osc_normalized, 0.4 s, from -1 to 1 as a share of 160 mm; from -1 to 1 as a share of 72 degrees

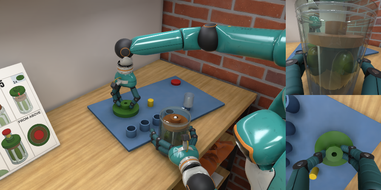R 578 -314 46, 0 0 -100, 98 -18 0, 34, tips 0 -24 145, 12 26 146, -12 27 146. L 363 -186 60, 51 -86 -3, -86 -51 1, 117, tips 0 68 146, 12 -67 147, -12 -66 147. Base. Camera 265 471 609, 25 -81 -53, -95 -31 2

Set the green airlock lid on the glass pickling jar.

[-0.118, 0.075, 0.457, -0.003, 0.005, 0.276, 0.71, 0.000, 0.059, -0.039, 0.000, -0.056, -0.024, 0.000, -0.056, -0.024, 0.000, 0.000, 0.000, 0.000, 0.000, 0.000, -0.68, 0.000, -0.015, 0.001, 0.000, 0.030, 0.001, 0.000, 0.038, 0.001, 0.000, 0.000, 0.000]
